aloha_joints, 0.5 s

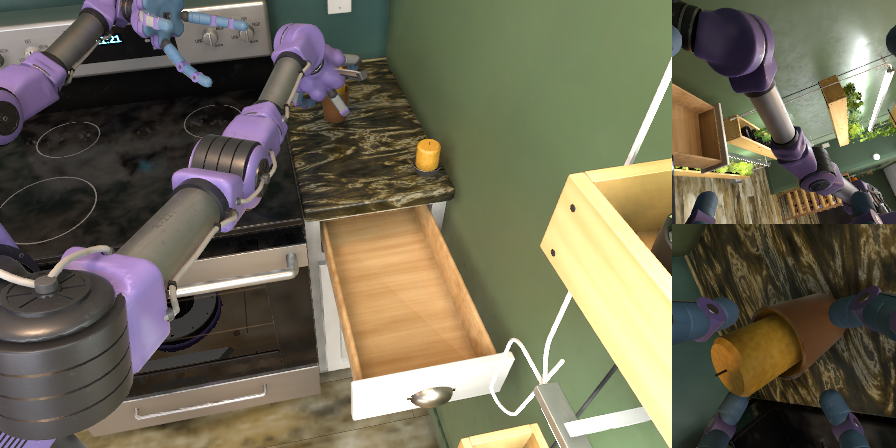R joints 68 -8 27 156 61 37, 973 -157 281, 68 1 -74, -52 71 -47, 102, tips 0 -61 179, 60 0 179, 0 61 179, -61 0 179. L joints 70 2 30 138 -127 166, 752 22 516, -17 -98 1, 36 -6 93, 195, tips 0 110 179, 110 0 179, 0 -110 179, -110 0 179. Camera -79 -553 941, 65 25 -72, 33 -94 -3
[1.214, 0.036, 0.519, 2.413, -2.216, 2.903, 1.00, 0.000, 0.110, 0.179, 0.110, 0.000, 0.179, 0.000, -0.110, 0.179, -0.110, 0.000, 0.179, 1.192, -0.132, 0.463, 2.720, 1.073, 0.645, 0.52, 0.000, -0.061, 0.179, 0.060, 0.000, 0.179, 0.000, 0.061, 0.179, -0.061, 0.000, 0.179]

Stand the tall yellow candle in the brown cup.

[1.214, 0.036, 0.519, 2.412, -2.216, 2.903, 1.00, 0.000, 0.110, 0.179, 0.110, 0.000, 0.179, 0.000, -0.110, 0.179, -0.110, 0.000, 0.179, 1.147, -0.140, 0.740, 2.634, 1.354, 0.520, 0.59, 0.000, -0.068, 0.179, 0.068, 0.000, 0.179, 0.000, 0.068, 0.179, -0.068, 0.000, 0.179]
